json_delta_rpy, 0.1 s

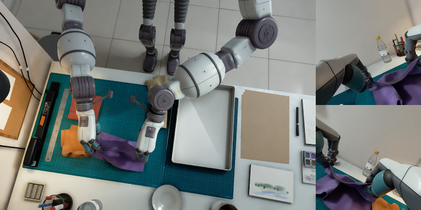R 847 -171 78, 45 19 -87, 88 4 46, 0, tips 23 48 154, 30 65 156, 6 60 154. L 849 6 87, 41 -15 -90, -91 -3 -41, 0, tips 21 -48 154, 30 -64 155, 6 -62 155. Base. Camera 924 79 1038, -29 -3 -96, -14 99 1

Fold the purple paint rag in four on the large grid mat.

{"right": {"position": {"x": -3.2, "y": -0.4, "z": -3.0}, "rotation": {"roll": -0.1, "pitch": -0.9, "yaw": 0.0}}, "left": {"position": {"x": -3.5, "y": -2.3, "z": -3.8}, "rotation": {"roll": 0.0, "pitch": -0.9, "yaw": 0.0}}}
